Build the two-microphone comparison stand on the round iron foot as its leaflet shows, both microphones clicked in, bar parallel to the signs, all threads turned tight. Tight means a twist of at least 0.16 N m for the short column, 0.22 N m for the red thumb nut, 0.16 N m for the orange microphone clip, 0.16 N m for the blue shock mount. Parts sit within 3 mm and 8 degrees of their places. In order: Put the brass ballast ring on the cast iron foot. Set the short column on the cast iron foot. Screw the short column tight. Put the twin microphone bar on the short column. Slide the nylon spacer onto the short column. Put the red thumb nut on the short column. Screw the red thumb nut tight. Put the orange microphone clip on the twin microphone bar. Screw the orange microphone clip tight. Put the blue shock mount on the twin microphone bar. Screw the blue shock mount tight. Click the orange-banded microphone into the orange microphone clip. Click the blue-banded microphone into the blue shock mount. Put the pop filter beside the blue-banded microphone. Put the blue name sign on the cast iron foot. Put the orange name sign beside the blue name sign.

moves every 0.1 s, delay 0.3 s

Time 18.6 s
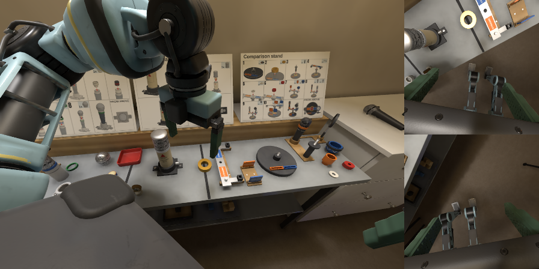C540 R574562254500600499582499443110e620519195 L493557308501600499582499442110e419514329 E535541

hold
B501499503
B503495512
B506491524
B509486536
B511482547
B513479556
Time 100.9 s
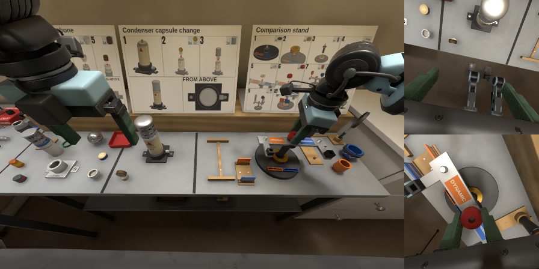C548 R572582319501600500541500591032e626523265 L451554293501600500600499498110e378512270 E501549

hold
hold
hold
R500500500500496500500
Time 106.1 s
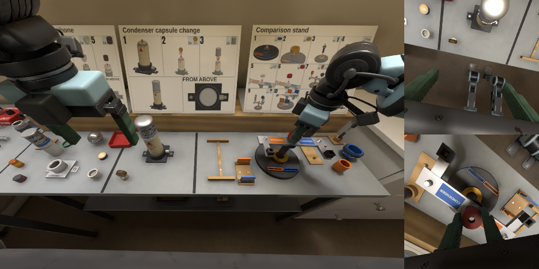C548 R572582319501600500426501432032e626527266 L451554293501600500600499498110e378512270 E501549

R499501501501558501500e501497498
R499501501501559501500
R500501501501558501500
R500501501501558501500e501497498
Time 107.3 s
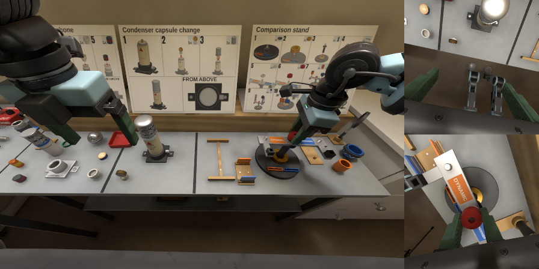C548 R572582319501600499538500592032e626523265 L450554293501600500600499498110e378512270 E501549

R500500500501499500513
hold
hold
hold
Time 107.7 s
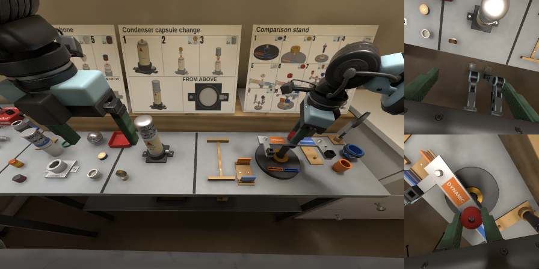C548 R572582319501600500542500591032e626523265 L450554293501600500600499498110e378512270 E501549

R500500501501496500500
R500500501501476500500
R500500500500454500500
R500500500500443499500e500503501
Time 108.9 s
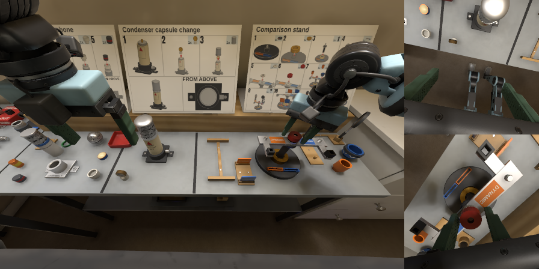C548 R572582319500600500409500541045e626526265 L450554293501600500600499498110e378512270 E501549

R500501500500442499500
R500500500500442500500e501501499
R500500500500441500500
R500499500500441500500
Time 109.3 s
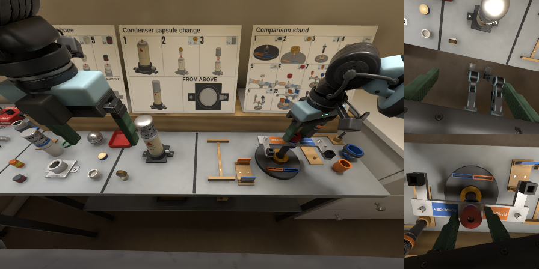C548 R572582319501600501407501464045e627527265 L451554293501600500600499498110e378512270 E501549

R500500500500442499500e500503501
R500500500501443499500
R500500500501442499500e500501500
R500501500500441499500
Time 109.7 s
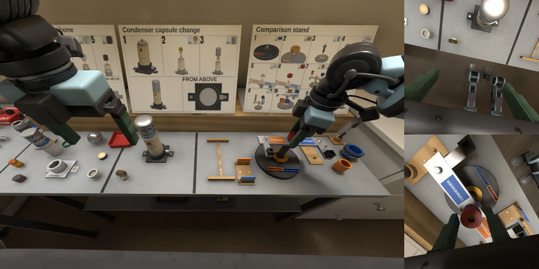C548 R572582319500600500480500402045e627528265 L450554293501600500600499498110e378511270 E501549

R500500500500441499500
R500500500500442500500e500501500
R500500500500442500500
R500500500500443499500
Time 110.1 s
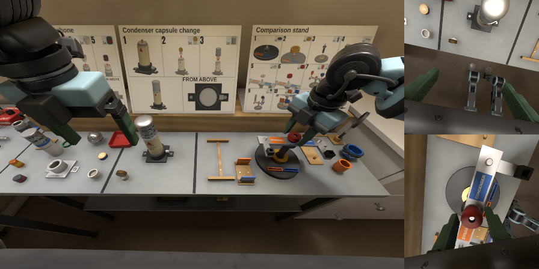C548 R572583319501600501563500423045e627530265 L450554293501600499600499498110e378512270 E501549

R500500500500442499500e500500500
R500500500500441499500
R500500500501445499460
R500500500500466500460
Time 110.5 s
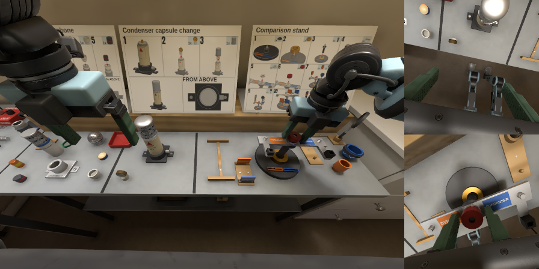C548 R572583319500600501599500489045e627531266 L450554293501600500600499498110e378512270 E501549

R500500500500488500462
hold
R500500500500505500500
R500500500500525500500e499496500
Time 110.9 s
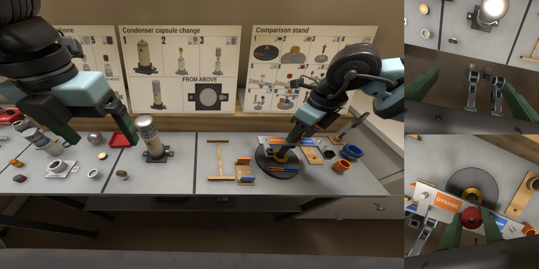C548 R572583319500600501580499560032e627531266 L450554293501600499600499498110e378512270 E501549

R500500500500547501500
R500500500500557501500
R499500500499558501500e500498500
R499500500500557502500
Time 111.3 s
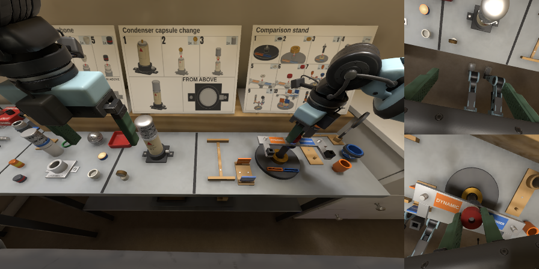C548 R572582319501600501593499537032e627530265 L450554293501600499600499498110e378512270 E501549

R499500500500558502500e500497499
R499500500500558502500
R499500500500559502500
R499500500501559502500e501497498
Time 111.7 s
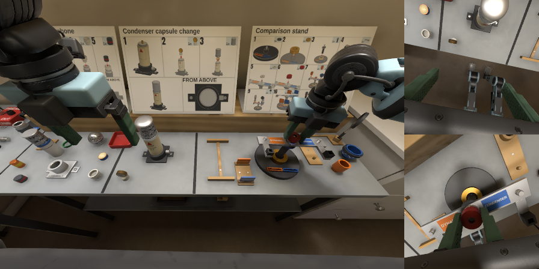C548 R572583319502600501592499461032e627530266 L451554293501600500600499498110e377512270 E501549

R498500500501558502500
R498500501501557502500
R498500501501558502500e502497497
R498500501502559502500
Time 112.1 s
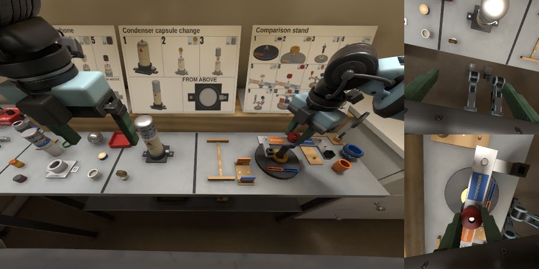C548 R572583319502600500517499401032e626529266 L450554293501600500600499498110e377512270 E501549

R499500501502558502500
R499500501501558502500
R499500501501558501500e500497499
R499500501501558501500
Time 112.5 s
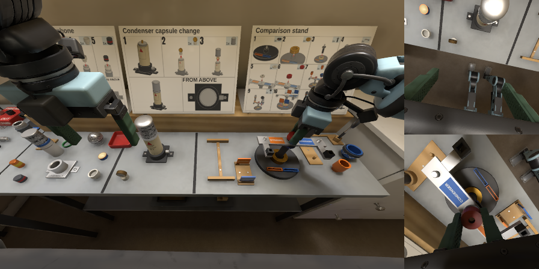C548 R572583319501600499434500425032e626528266 L450554293501600500600499498110e377512270 E501549

R499500501501558501500
R499500501501558501500e500497499
R499500501501559501500
R499500501501558501500e500497499
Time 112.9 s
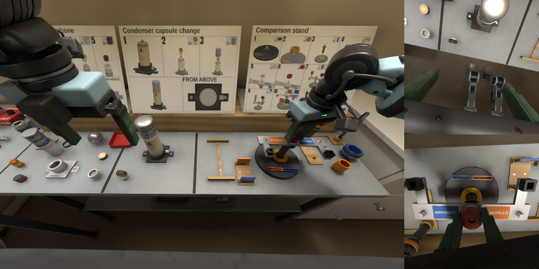C548 R572583319501600500400501492032e626527265 L450554293501600499600499498110e378512270 E501549

R499500501501558501500
R500500501501558501500e501497498
R500500501501559501500
R500500501501558501500e500495498
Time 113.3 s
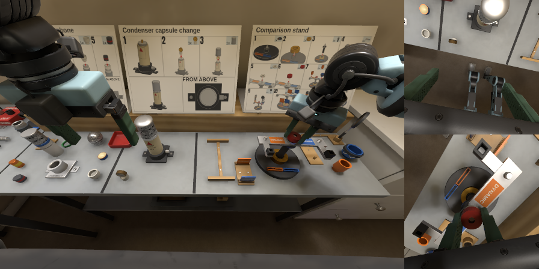C548 R572583318501600499431501572032e626525265 L450554293501600500600499498110e378512270 E501549

R500500501501554501500
R500500501501534501500
hold
R500500500501502500500
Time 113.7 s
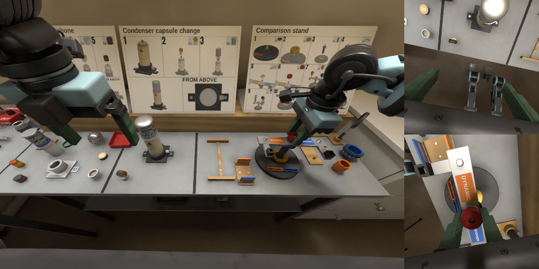C548 R572583319501600499522501597032e626523265 L450554293501600499600499498110e378512270 E501549

hold
hold
R500500501501499500513
hold
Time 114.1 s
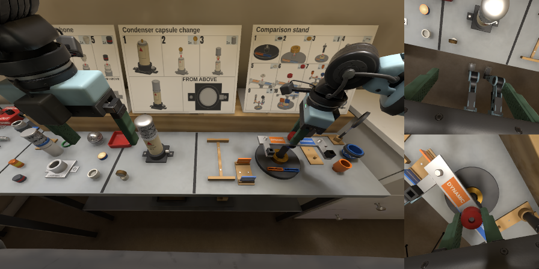C548 R572583319501600499542500591032e626523265 L450554293501600500600499498110e378512270 E501549

R500500500501500500500
hold
R500500500501496500500
R500500500500476500500
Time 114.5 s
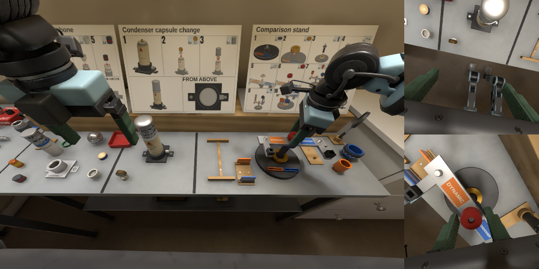C548 R572583319501600500541500591045e626523265 L450554293501600500600499498110e378512270 E501549

R500500500500454500500
R500500500500444499500e500502501
R500500500500442499500
R500500500500442499500
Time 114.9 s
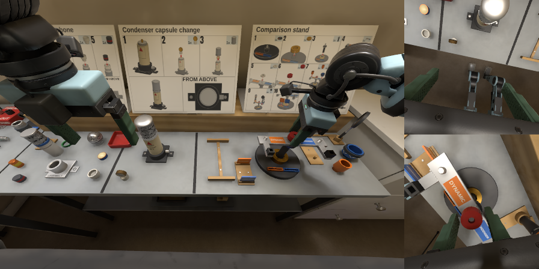C548 R572583319500600501526499596045e626524265 L450554293501600500600499498110e378512270 E501549

R500501500500441499500e501501499
R500500500501441500500
R500500500501442500500
R500500500500443499500e501503500
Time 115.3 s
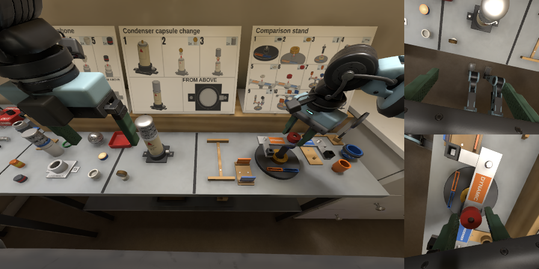C548 R572583319501600500435500576045e626526265 L451554293501600499600499498110e378512270 E501549

R500500500500442499500
R500500500500442499500e500500500
R500501500500443499500
R499500500500442500500
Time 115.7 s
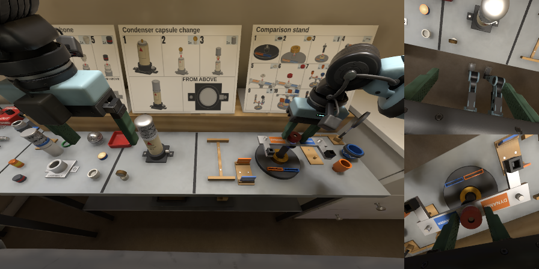C548 R572583319501600501400501497045e626527265 L450554293501600500600499498110e378512270 E501549

R500500500500441500500e501501499
R501500500501441499500
R500499500501441499500
R500500500500443499500
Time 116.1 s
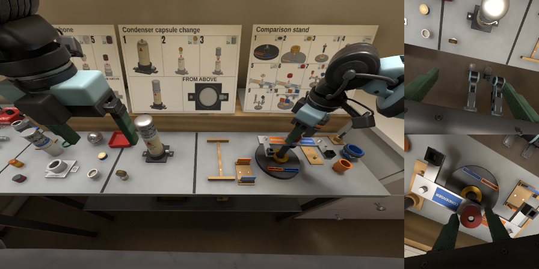C548 R572583319500600500439500421045e627527265 L450554293501600500600499498110e378512270 E501549

R500500500500442499500e500500500
R500500500500442500500
R500500500500447500460
R500501500500466499460
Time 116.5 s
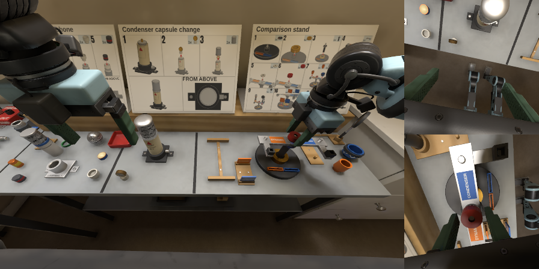C548 R572582319501600501523501403045e627528265 L450553293501600500600499498110e378512269 E501549

R500500500500488499460
R499500501500498500490
R499500501500505500490
R499500501500525500490
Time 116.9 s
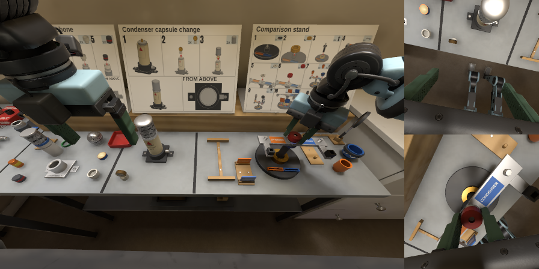C548 R572582319501600501576500435033e627529265 L450553293501600500600499498110e378512270 E501549

R499500501500547501500e499495500
R499500500500557501500
R499500501500559501500
R499500501500559501500
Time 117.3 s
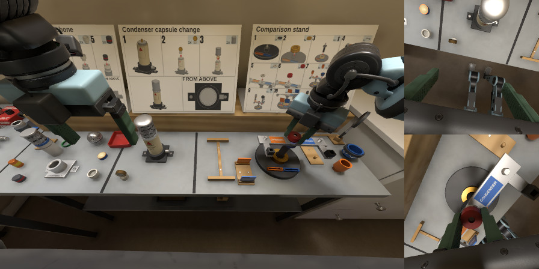C548 R572582319501600501558500419033e627529265 L450553293501600500600499498110e378511270 E501549

R499500501500559502500e500496499
R499500501500559502500
R499500500500559501500
R499500500500559501500e500496499
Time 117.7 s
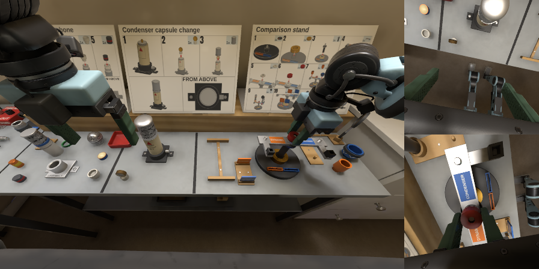C548 R572583319501600500474501404033e627528265 L450554293501600500600499498110e378512270 E501549

R499500501500558502500
R499500501500559502500
R499500500500559501500
R499500500500558501500e500496499
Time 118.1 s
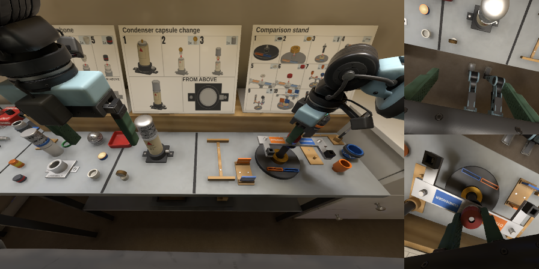C548 R572583319501600500408501460033e626527265 L450554293501600499600499498110e378512270 E501549

R499500501500559502500
R499500500500559502500
R499500500500559501500e500497499
R499500500500560501500
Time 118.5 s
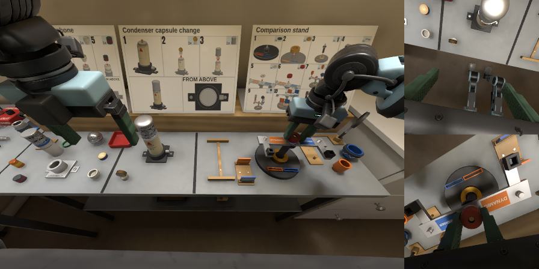C548 R572583319501600500407501536033e626526265 L450554293501600499600499498110e377512270 E501549

R499500501500561501500
R500500501500561501500e500496499
R500500501501555501500
R500500501501536500490
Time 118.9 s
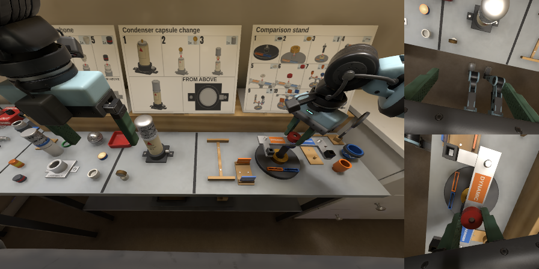C548 R572583319501600500467500594034e626525265 L450554293501600499600499498110e378512270 E501549

R500500500500513500490
R500500500500503500490
hold
hold
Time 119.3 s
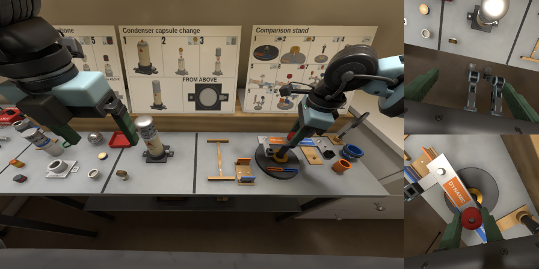C548 R572583319501600500540499592032e626524265 L451554293501600500600499498110e378512270 E501549

hold
R501500500500502500512
hold
hold
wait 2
